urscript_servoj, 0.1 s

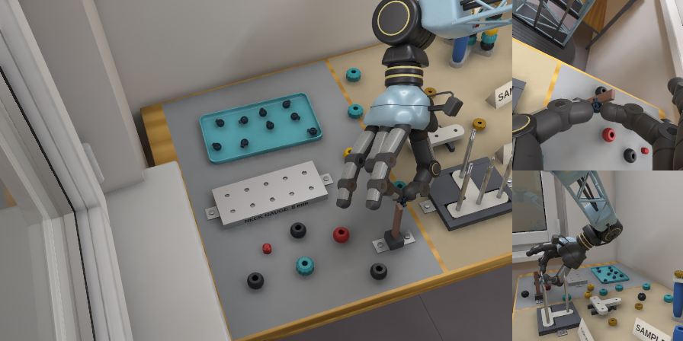R joints 31 69 62 101 -19 83 -75, 507 184 873, -78 23 -58, -17 81 56, 7, tips 0 -17 159, 30 95 176, 0 13 161, -30 95 176. Torso joints 448. Base. Camera -47 462 1715, 62 -6 -78, -19 -98 -8
servoj([0.5440, 1.2007, 1.0865, 1.7673, -0.3269, 1.4503, -1.3068])
rq_move(243)
set_thumb([0.000, -0.017, 0.159])
set_index([0.030, 0.095, 0.176])
set_middle([0.000, 0.013, 0.161])
set_ring([-0.030, 0.095, 0.176])
set_torso([0.448])
set_base([0.000, 0.000, 0.0000])

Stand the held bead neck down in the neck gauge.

servoj([0.5360, 1.1983, 1.0896, 1.7454, -0.3202, 1.4677, -1.3060])
rq_move(255)
set_thumb([0.000, -0.008, 0.153])
set_middle([0.000, -0.001, 0.152])
set_ring([-0.030, 0.094, 0.177])
set_base([0.000, 0.000, -0.0001])
